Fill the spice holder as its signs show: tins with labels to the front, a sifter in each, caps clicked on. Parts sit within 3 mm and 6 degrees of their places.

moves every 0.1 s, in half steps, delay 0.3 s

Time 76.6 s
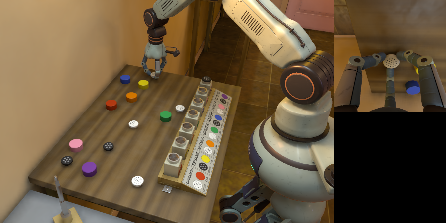C538 R495674536499600501425500434028t500481646i520511645m479512646e541560483

R568462420
R568462420
R568460420
R566460421
R566460421i481490491
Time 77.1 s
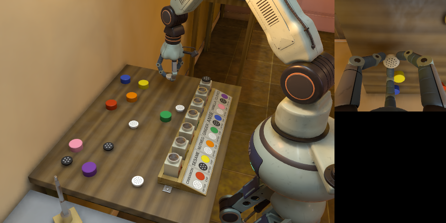C538 R512664516499600501425500434028t500481646i520511645m479512646e552539468

R567460422
R562466426
R558472430
R543486449
R527496467
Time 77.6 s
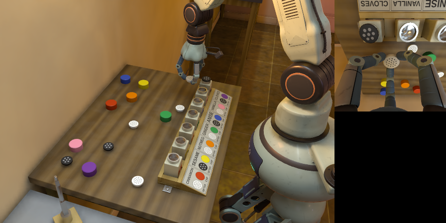C538 R530653495499600501425500434028t500481646i519512646m479512646e567524451

R511500486t500512494i484491492m515490492
Rt500510496i487493494m512492494
R500500500498500499500
Rm513492494
R499502502
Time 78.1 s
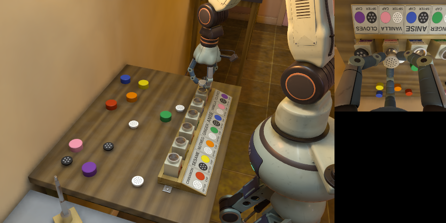C538 R537651487499600501425500434028t500481646i519512646m478512646e572521445

R501512503
R502522501
R502526501
R500524500
R501522498
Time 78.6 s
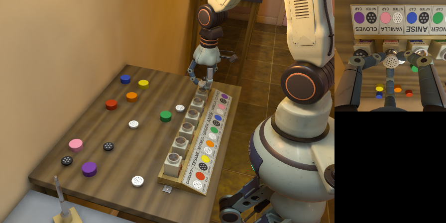C538 R537654487500600500425500434029t500481646i519512646m478512646e571522446

R500520500502500501500
R500518500t500512494i486491493m516492493
R500516500t500514494i484490493m517491492
Rt500515493i482489491m519490490
Rm519490491
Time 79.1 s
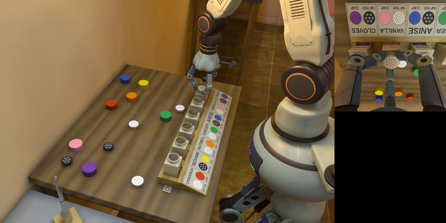C538 R537658487499600501425500434028t500481646i519511645m478512645e568523449

R500512500
hold
Rt500511495i486492493m514492494
R500508500t500504498i495497498m505497498
R500504500t500499500i501500500m499500500
R500504500t500497500i502501500m498501500
R500500500t500495500i504502500m496502500
R498490499t500484501i511506501m489506501
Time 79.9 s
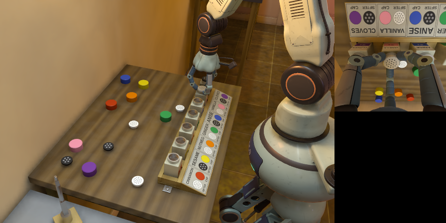C538 R537659487499600501425500434030t500481645i520512645m477512645e568524449

R495476497m490507501
R484460492t500491501i506503501m496503501
R469454486m501500501
R446466474
R427486466
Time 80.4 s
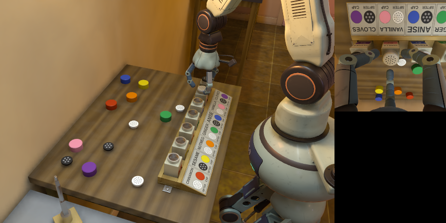C538 R536655487499600501425500434055t500465646i530517646m468518646e569523448

R415508462
R410522459
R409534458
R410540459
R412542460
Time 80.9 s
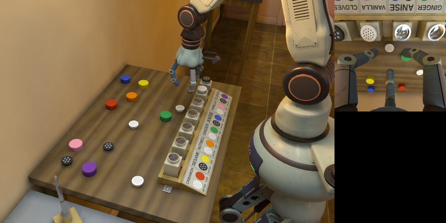C538 R518651478500600501425501434054t500465647i530517646m469517647e567523443

R412544460
R412544460
R414540461
R417534460499500502500
R426528464
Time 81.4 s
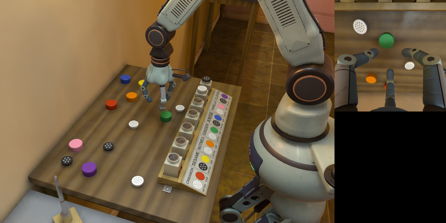C538 R492663466500600501425501434054t500465647i530517646m470517647e545534445

R448520475
R469514486
R485506493
hold
R500500500
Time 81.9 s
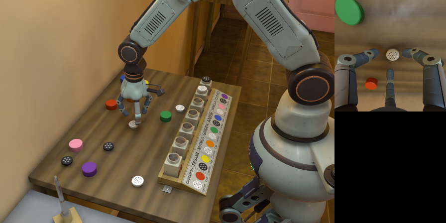C538 R476669458500600500425500434054t500465647i530517646m470517647e534543443

hold
R502504501t500505500i496498500m505497500
R502514501
R502524501t500505500i496498500m505497500
R500530500t500505500i496498500m505497500
R500530500t500505500i496498500m505497500
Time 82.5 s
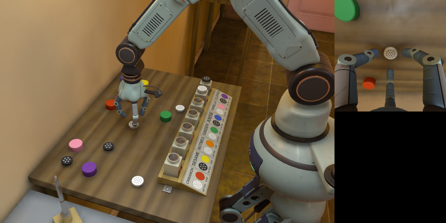C538 R475670458499600500425500434052t500466647i530517646m470517647e533544443

R500522500t500505500i496498500m505497500
R500514500t500505500i496498500m505497500
R500506500t500505500i496498500m505497500
Rt500505500i499499500m502499500
Rt500503498i496498498m505497497
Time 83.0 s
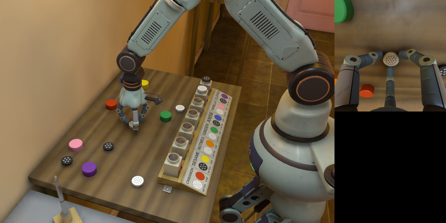C538 R475677458500600500425500434036t500474647i524514646m478512647e530548443

R500502500498500499500t500509495i488493494m513493493
R500502500t500515493i480489490m520489489
Rt500516493i480489490m520489489
hold
Ri480489490
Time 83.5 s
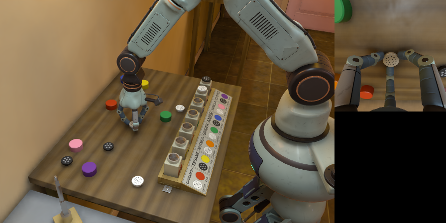C538 R475677458500600500425499434030t500478646i522512646m481511646e529548444

hold
R505492496
R514480492
R534468483
R555462473
R570458463
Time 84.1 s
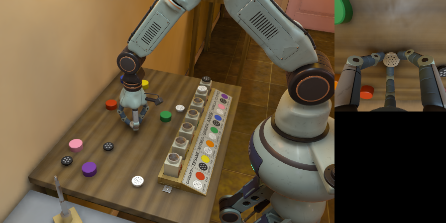C538 R475676457500600499425499434028t500479646i521512646m482510646e530548444

R576456460
R579452460
R576450460
R576448460
R578450461
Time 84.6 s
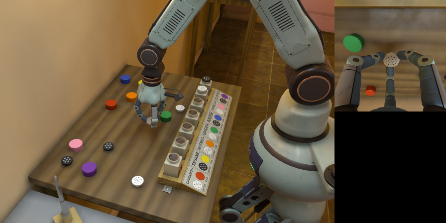C538 R494664448499600500425499434028t500479646i521512646m482510646e547532437

R573458463
R566468466
R549484474
R530496486
R511500493
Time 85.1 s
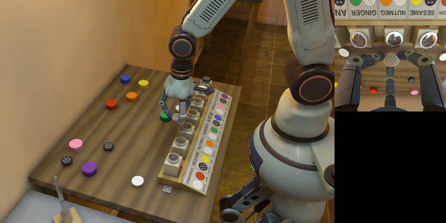C538 R512653438499600500425499434028t500479646i521512646m482510646e564523432

R504500498
hold
hold
R500512500
R501522498
R501526498
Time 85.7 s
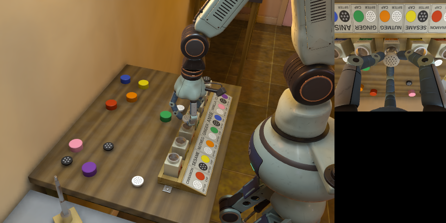C538 R518652435500600500425499434028t500479646i521512646m482510646e571520431

R499524497
R501522498
R500520500i479490490
R500516500
R500514500
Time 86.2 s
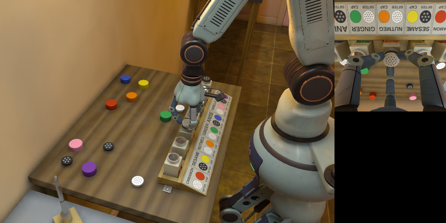C538 R518657435500600499425500434028t500479646i521512646m482510646e566522431

R500514500
Ri481488491
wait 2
R500508500t500507497i490494496m510494496
R500504500t500501500i499500500m501500500
Rt500498500i501501500m498501500
R500502500t500496500i503502500m497502500
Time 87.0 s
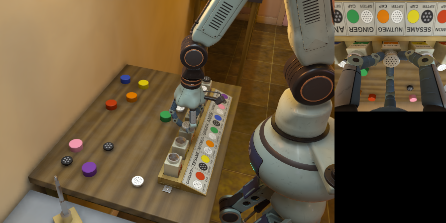C538 R518659435500600499425499434028t500479646i521513645m482510645e565522431

R499488502t500489500i509505500m490506500
R496474500t500487501i511506501m487508501
R482464498t500492501i506503501m491505501
R464464497i501500501m496502501
R438482494
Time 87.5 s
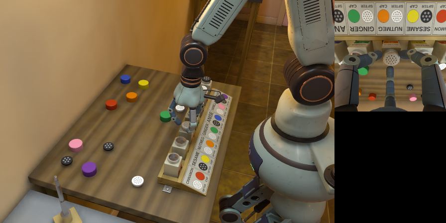C538 R518657435500600499425499434043t500470646i527516646m476514646e566522431

R413502493
R398520491
R393532490502500501500
R395540491
R398544491
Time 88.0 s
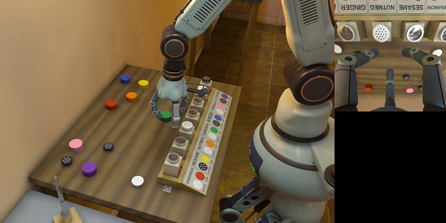C538 R502652434500600500425500434054t500465647i530518647m469517647e562523431

R398548491
R399546492
R402542491
R411534492
R431522493
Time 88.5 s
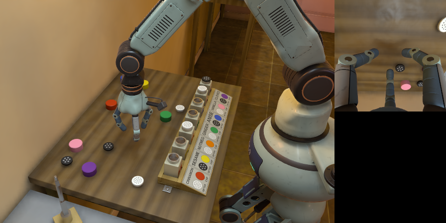C538 R472664431501600500425501434054t500465647i530517647m469517647e534542430

R457510497
R479504499
hold
hold
hold
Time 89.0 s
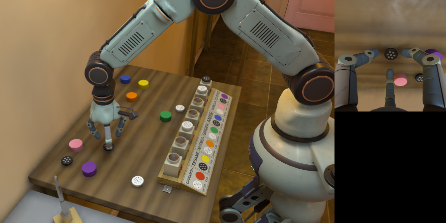C538 R456670430500600500425500434054t500465647i530517647m469517647e524553429

R502512501499500502500t500506500i495497500m505498500
R502524501
R503530499t500506500i495497500m505497500
R501530498t500506500i495497500m505497500
R500524500t500506500i495497500m505497500
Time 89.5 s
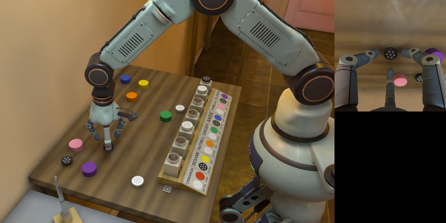C538 R456671430499600500425499434049t500468647i528516647m471516647e524553429

R500514500t500506500i495497500m505497500
Rt500506500i495497500m505497500
R500502500t500503500i495497500m505497500
Rt500504498i495497498m506497498
Rt500510495i487493493m513493493
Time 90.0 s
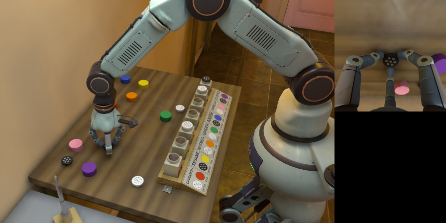C538 R456677429499600500425499434032t500478647i521512647m478512647e522556429

Rt500516492i480489488m520489488
Rt500517492i480488488m520488488
Ri480489489
hold
R501498498t500516493
R508490498m520489489
